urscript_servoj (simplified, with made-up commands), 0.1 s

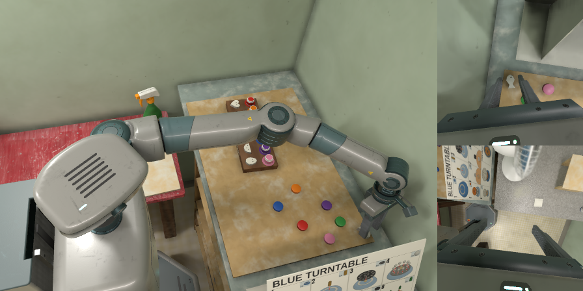R joints 14 134 11 97 138 -106 13, 344 -496 1340, 0 0 -100, 0 -100 0, 128. L joints 92 2 -99 45 -75 73 -32, 791 -44 915, 7 -23 -97, -96 -30 0, 46. Torso joints 667. Base. Camera 167 -302 1888, 19 56 -81, 97 -24 6
right: servoj([0.2501, 2.3342, 0.1879, 1.6993, 2.4084, -1.8585, 0.2323])
right: rq_move(0)
left: servoj([1.6072, 0.0316, -1.7311, 0.7822, -1.3042, 1.2734, -0.5528])
left: rq_move(164)
set_torso([0.667])
set_base([0.000, 0.000, 0.0000])

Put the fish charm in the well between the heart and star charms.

left: servoj([1.5937, 0.0310, -1.7347, 0.7809, -1.3101, 1.2613, -0.5546])
set_base([0.000, 0.000, -0.0001])
